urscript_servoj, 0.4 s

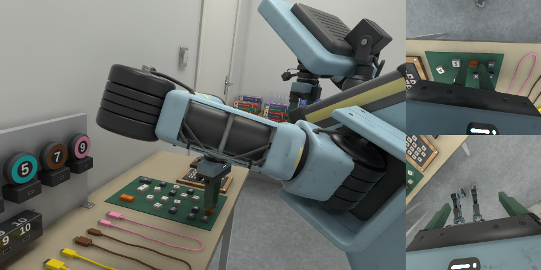R joints 152 43 -81 129 -55 98 -90, 331 -156 233, 0 0 -100, 0 -100 0, 110. L joints 144 48 -115 134 -85 74 -84, 377 192 34, -1 0 -100, -24 97 0, 25. Torso joints 318. Base. Camera -35 717 398, 64 -72 -27, -73 -68 10
servoj([2.6593, 0.7513, -1.4150, 2.2468, -0.9550, 1.7101, -1.5707]) # right
rq_move(0) # right
servoj([2.5139, 0.8414, -1.9990, 2.3404, -1.4894, 1.2977, -1.4613]) # left
rq_move(198) # left
set_torso([0.318])
set_base([0.000, 0.000, 0.0000])

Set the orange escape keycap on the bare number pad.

servoj([2.4765, 0.8334, -2.0152, 2.3352, -1.5372, 1.2789, -1.4581]) # left
